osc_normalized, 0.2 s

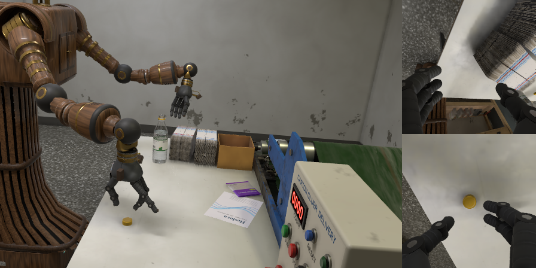R 546 -667 76, 0 0 -100, 97 -23 0, 46, tips 0 -33 145, 23 31 146, 0 31 147, -23 103 129. L 664 140 143, -14 -41 -90, 42 -85 32, 86, tips 0 53 145, 23 -51 147, 0 -51 147, -23 -51 147. Camera 728 -1691 662, 3 95 -32, 100 0 8

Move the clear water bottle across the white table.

[0.004, 0.000, -0.046, 0.000, 0.000, 0.000, 0.27, 0.000, 0.000, 0.000, 0.000, 0.000, 0.000, 0.000, 0.000, 0.000, 0.000, 0.000, 0.000, 0.003, 0.001, -0.045, 0.000, 0.000, 0.000, -0.37, 0.000, 0.000, 0.000, 0.000, 0.000, 0.000, 0.000, 0.000, 0.000, 0.000, 0.000, 0.000]
